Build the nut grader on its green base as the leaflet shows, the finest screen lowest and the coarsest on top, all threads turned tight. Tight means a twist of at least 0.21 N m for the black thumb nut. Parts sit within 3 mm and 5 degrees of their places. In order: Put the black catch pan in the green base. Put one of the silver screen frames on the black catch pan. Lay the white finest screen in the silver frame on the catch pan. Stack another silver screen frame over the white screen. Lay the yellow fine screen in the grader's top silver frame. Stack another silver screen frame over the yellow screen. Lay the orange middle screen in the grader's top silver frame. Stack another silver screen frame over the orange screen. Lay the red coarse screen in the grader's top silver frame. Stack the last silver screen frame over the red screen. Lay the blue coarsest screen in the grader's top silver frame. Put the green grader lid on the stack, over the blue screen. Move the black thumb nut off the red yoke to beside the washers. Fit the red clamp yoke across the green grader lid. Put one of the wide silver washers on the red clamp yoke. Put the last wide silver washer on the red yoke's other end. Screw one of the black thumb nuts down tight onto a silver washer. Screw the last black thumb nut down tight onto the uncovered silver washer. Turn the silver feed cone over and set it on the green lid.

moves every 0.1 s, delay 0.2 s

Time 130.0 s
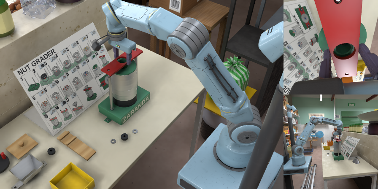C544 R474710517500600500578500438051e531645459

R500505500
R500505500
R500505500
R500505500
R500505500
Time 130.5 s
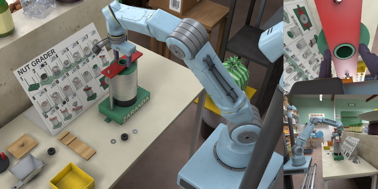C544 R474713517500600500578500438051e530646459

R500504500
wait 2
R500502501
R499501502
R500501501
hold
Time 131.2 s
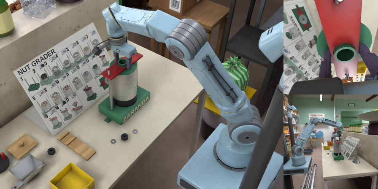C544 R474714517500600499578500438051e530646460

R502501499
hold
hold
R499500501
R500500502
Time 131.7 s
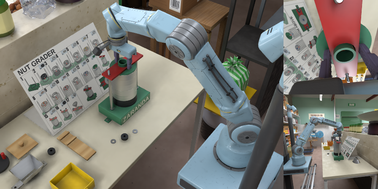C544 R474714517500600500579500438051e530646459

hold
R500500500500500500500
hold
R499500499
R498500498
R499500499
R501501501
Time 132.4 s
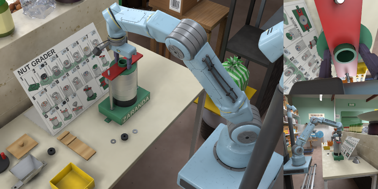C544 R474714517500600500578500438051e530646459

hold
hold
hold
R500501500500500500510
hold
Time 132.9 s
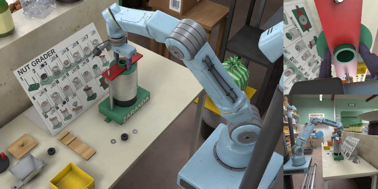C544 R474714517500600500578500438051e530646459

hold
hold
R500499500
R499494501
R498487501
R500481498
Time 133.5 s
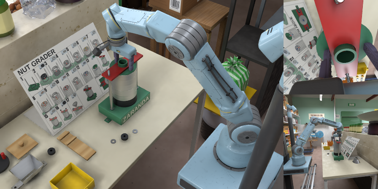C544 R474714517500600500578500438061e530646459

R503478492500499500477e508494494
R510482479500496500500e517488486
R515491466500492500500
R517501461500487500500
R516509462500484500500
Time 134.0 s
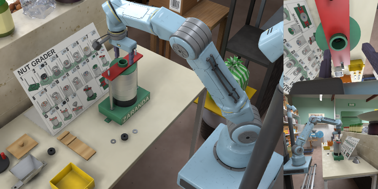C544 R476705511500600500581500441048e537641454

R512518468500482500500
R510523472500482500500
R507528478500482500500
R505532481500482500500
R504534484500482499500
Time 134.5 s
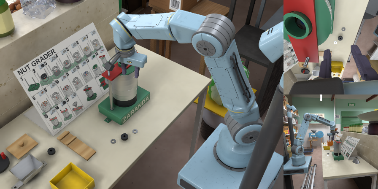C544 R483713493500600500595501469038e548636449

R503534485500482499500
R503533486500482500500
R503532487500482501500
R503532487500482500500
R502533486500482500500
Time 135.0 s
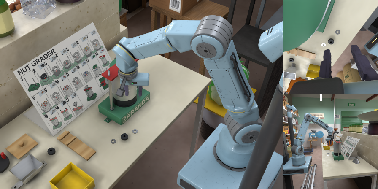C544 R485732484500600500600500503038e544637448

R502535485500483500500
R503539484500484500500
R503543485500489500500
R503544487500495500500
R502536492
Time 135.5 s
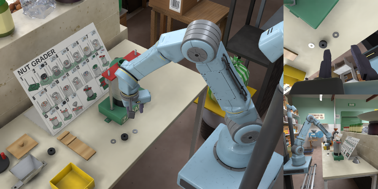C544 R486752476500600500594500535038e535642449

R501524496
R500512499500500500500
hold
hold
hold
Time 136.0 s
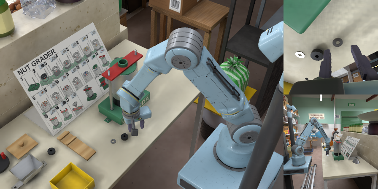C544 R487766473500600500593500537038e527647450

R500501500
R500503501
R501505502
R501506503
R501505502
R500505502
